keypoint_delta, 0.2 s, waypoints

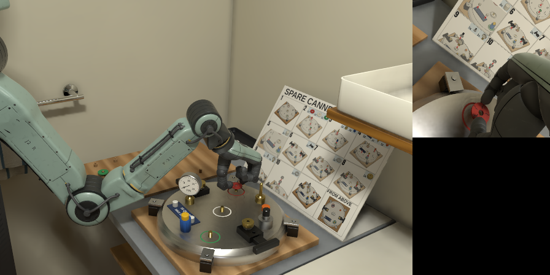R 98 626 1073, 0 100 0, 84 -1 55, 13, tips 22 33 129, 23 78 131, 8 53 81, -13 49 72. Base. Camera 696, 1 41 91, 100 -3 0

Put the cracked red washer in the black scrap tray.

R498476510511500507489500493t500504498i500495498m500500496r500501497 B500500500
